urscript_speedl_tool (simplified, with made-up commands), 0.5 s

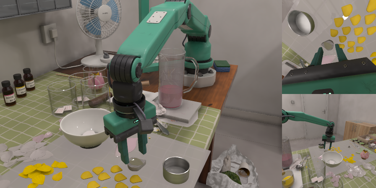R -23 384 512, 4 100 9, -80 9 -60, 41. Camera 426, -1 41 91, 100 2 0

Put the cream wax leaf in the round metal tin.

speedl(in_tool([0.000, 0.002, 0.031, 0.00, 0.00, 0.00]), a=5)
rq_move(161)
